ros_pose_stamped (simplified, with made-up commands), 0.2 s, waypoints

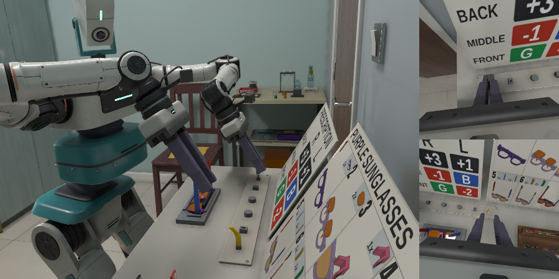R 511 -252 154, 51 8 -86, 16 -99 0, 27. L 522 105 48, 49 8 -87, 16 -99 0, 6. Base. Camera 784 -831 438, -39 87 -29, 92 39 -6
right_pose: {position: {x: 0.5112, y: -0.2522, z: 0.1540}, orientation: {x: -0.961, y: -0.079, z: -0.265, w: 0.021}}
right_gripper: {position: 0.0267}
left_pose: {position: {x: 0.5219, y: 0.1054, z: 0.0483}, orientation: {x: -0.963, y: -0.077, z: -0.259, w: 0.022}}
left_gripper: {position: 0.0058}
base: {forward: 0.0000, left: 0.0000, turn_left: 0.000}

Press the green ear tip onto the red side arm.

right_pose: {position: {x: 0.5112, y: -0.2522, z: 0.1540}, orientation: {x: -0.961, y: -0.079, z: -0.266, w: 0.021}}
left_pose: {position: {x: 0.5122, y: 0.0999, z: 0.0733}, orientation: {x: -0.962, y: -0.081, z: -0.259, w: 0.023}}
left_gripper: {position: 0.0000}
base: {forward: -0.0001, left: -0.0001, turn_left: 0.000}
